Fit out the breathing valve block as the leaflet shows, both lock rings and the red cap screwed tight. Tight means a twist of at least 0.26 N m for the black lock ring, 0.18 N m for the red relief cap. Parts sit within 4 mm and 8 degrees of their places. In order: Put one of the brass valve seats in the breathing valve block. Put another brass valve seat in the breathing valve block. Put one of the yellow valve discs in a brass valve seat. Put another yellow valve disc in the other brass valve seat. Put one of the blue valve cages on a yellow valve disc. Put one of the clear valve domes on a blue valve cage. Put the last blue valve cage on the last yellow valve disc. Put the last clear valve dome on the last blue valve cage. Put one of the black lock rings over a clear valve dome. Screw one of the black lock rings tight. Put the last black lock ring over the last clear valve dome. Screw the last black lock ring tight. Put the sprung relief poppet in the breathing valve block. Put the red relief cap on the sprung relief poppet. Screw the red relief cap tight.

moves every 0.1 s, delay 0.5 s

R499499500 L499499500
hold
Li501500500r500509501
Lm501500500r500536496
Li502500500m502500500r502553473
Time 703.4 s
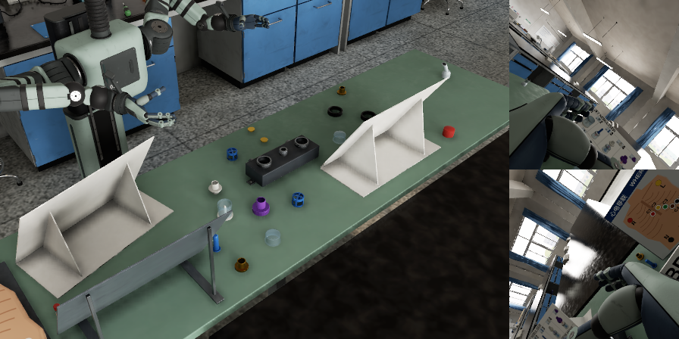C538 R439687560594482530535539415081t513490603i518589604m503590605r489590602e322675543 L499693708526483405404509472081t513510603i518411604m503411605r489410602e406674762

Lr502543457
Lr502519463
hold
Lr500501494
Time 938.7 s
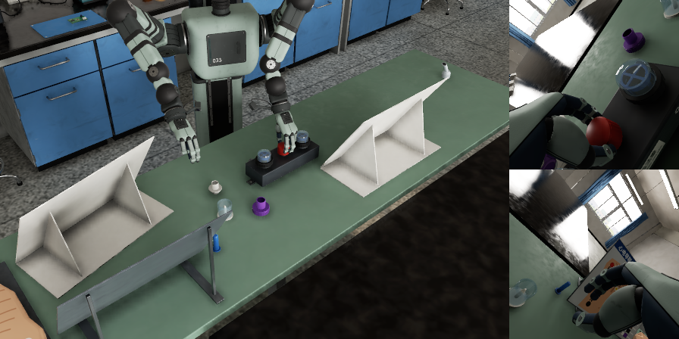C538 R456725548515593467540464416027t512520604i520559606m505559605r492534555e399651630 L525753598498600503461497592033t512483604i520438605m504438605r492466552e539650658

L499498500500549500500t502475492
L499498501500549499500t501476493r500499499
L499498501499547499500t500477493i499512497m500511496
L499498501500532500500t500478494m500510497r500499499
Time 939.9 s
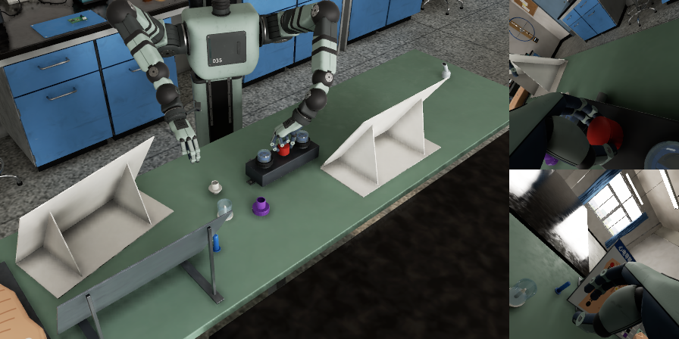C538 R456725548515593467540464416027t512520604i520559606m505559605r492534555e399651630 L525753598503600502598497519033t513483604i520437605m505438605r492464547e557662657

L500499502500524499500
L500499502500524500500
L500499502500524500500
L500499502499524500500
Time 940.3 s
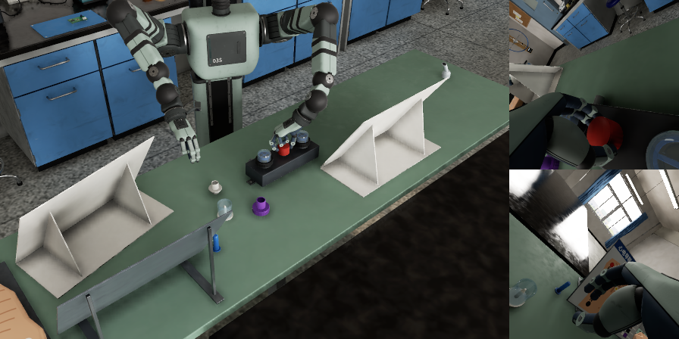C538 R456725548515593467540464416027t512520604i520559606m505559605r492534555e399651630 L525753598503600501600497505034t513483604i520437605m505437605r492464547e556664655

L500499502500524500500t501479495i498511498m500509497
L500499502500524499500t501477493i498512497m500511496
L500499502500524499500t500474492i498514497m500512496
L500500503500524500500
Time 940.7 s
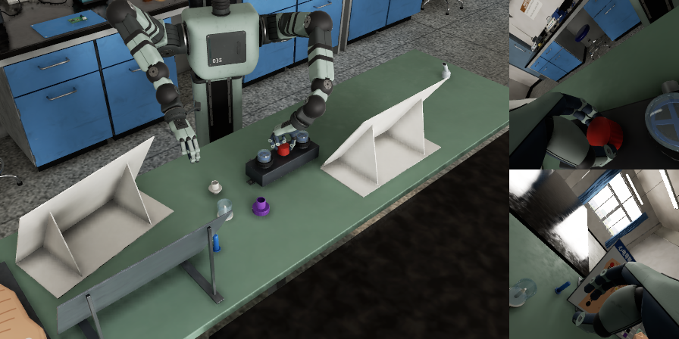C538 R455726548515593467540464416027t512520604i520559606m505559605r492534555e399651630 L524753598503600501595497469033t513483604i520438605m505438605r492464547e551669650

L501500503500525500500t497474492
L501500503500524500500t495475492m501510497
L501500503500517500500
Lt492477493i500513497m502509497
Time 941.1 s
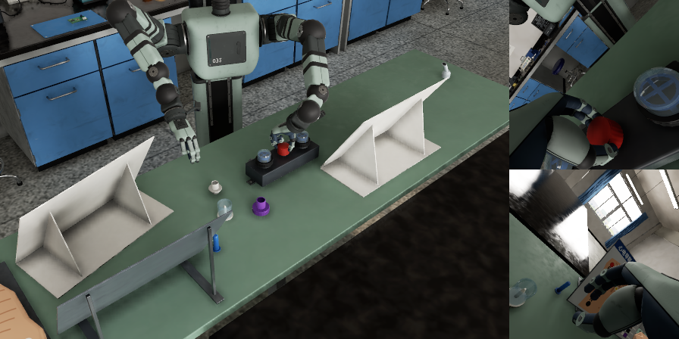C538 R455726548515593467540464416027t512520604i520559606m505559605r492534555e399651630 L524753598503600499577497436033t515483604i519437605m504438605r492464547e545674645

hold
L501499502500500500500t489477493i501512497m502508497
hold
Lt488477493m501508498
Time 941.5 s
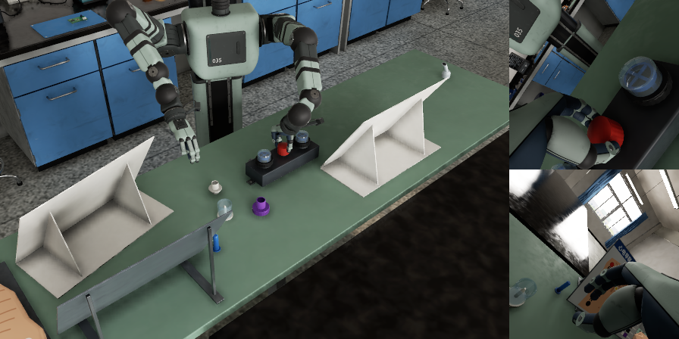C538 R455726548515593467540464416027t512520604i520559606m505559605r492534555e399651630 L524753598502600498547498412032t519483604i518437605m503439605r492464547e538679642

hold
Lt487477493
Lt494485497i500508499m501506499
L500500502500499500500t498496500i500502500m500502500
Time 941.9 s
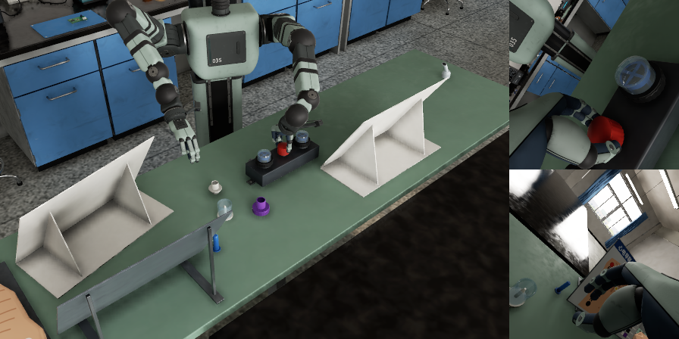C538 R455726548515593467540464416027t512520604i520559606m505559605r492534555e399651630 L524753598502600499545498411032t519483604i518437605m504439605r492464547e538679642

Lt501500500i500499500m500500499
L500500502500500500500t500500499m500499500
L501497502t500500499i500499500
L501490502t499501500i500499500m500499500
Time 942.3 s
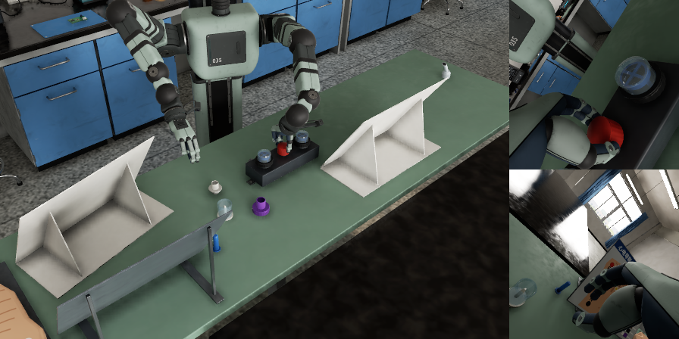C538 R455726548515593467540464416027t512520604i520559606m505559605r492534555e399651630 L524753598502600499545498411033t517483604i519437605m505439605r492464547e538679642

L501481502500499500500t499503500i500496500m500496500
L502472505501496501500t497508500i500493500m500492499r500501503
L506468509503493503500t496507500m500493500r500502505
L512472515506489505500r500502506
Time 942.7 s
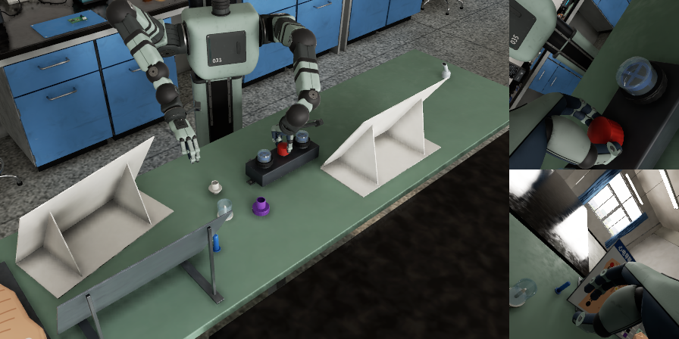C538 R455725548515593467540464416027t512520604i520559606m505559605r492534555e399651630 L524753598502600499547498412036t519485605i519436605m505437605r492464547e538679642

L517478519509487507500t497501500i501499500r500501505
L519482521510486508500r500501504
L519485522510485508500r500500502
L519487523508485508500r500500501
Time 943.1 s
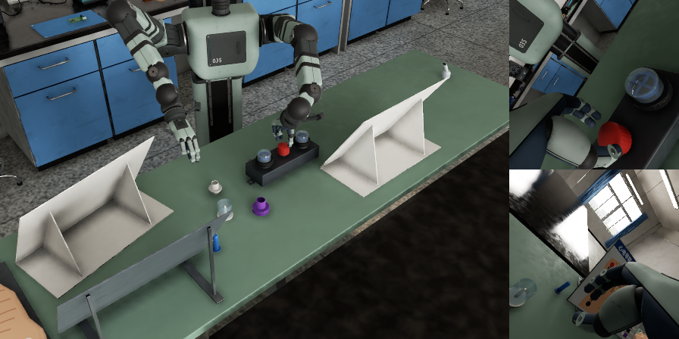C538 R455726548515593467540464416027t512520604i520559606m505559605r492534555e399651630 L525745599502600500549499413044t517488604i519432605m505433605r492464547e540675644

L519489524506484507500
L520489525504483504500
L520489525502482502500
L518490525500482501500
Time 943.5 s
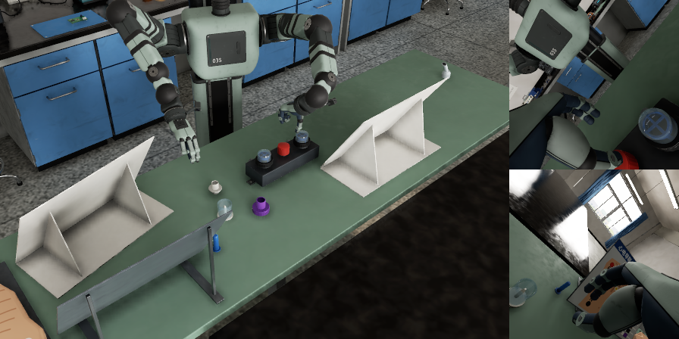C538 R456725548515593467540464416027t512520604i520559606m505559605r492534555e399651630 L531735606491599511564514425052t513493604i520429605m505429605r492466554e553671650

L518491525500482500500
L518492524500482499500
L518492524500482499500
L517492523500482499500
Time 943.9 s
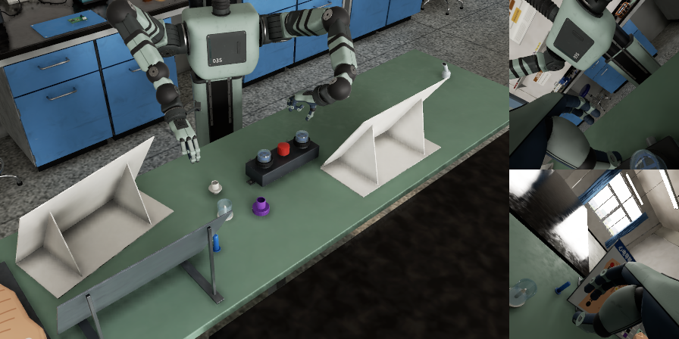C538 R456725548515593467540464416027t512520604i520559606m505559605r492534555e399651630 L539730616479596516579527445051t513492604i520429605m505429605r492466555e568667662

L516493522500482499500
L516493522500482499500
L516493522500481500500
L516493522500481500500e504495540
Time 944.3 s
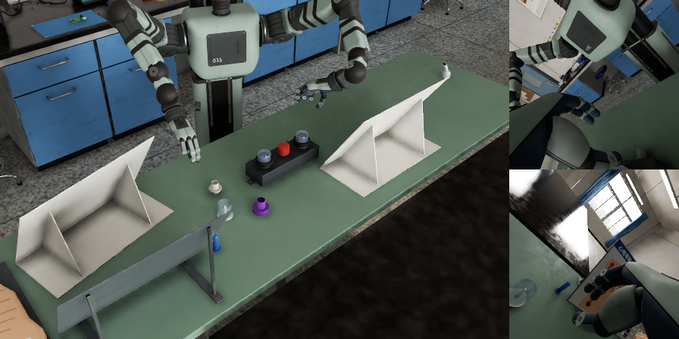C538 R456725548515593467540464416027t512520604i520559606m505559605r492534555e399651630 L547726627475596510591527469051t513492604i520429605m505429605r492466555e576659679

L515493521500483499500e499493534
L513495519500484499500e487483516
L512495517501484499500e477476498
L513494518501483500500e476477492
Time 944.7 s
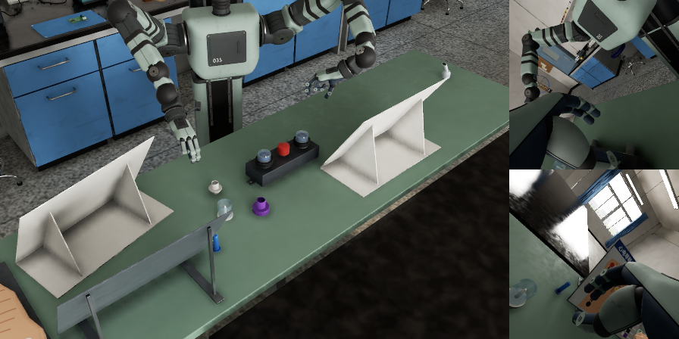C538 R456725548515593467540464416027t512520604i520559606m505559605r492534555e399651630 L555723636474597502597526496051t513492604i520429605m505429605r492466555e579653696

L514494519500482500500e478481493
L514493521500482500500e481484494
L514494521500482500500e483487496
L514494520500482500500e486490497
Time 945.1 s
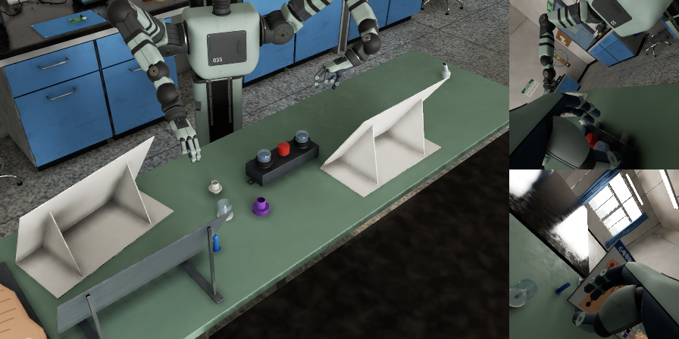C538 R456725548515593467540464416027t512520604i520559606m505559605r492534555e399651630 L562721645475597494594525523051t513492604i520429605m505429605r492466555e577648711

L513495519500483500500e488492497
L508497512500489500500e493496498
Le499499499
hold
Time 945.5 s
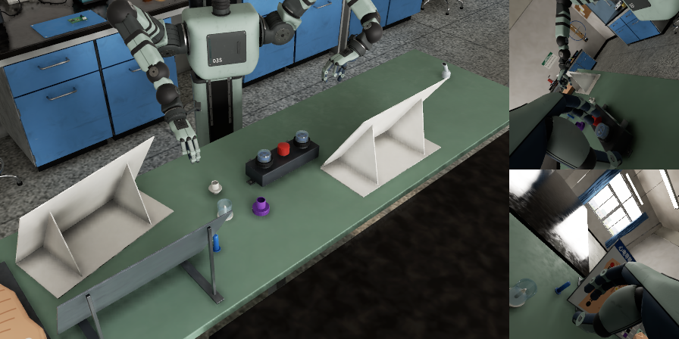C538 R456725548515593467540464416027t512520604i520559606m505559605r492534555e399651630 L569718653478597488584525548051t513492604i520429605m505429605r492466555e567639708

L499499501500500500500
L500499502500499500500
L505497509500493500500e496498498
L511495516500485500500e492496498
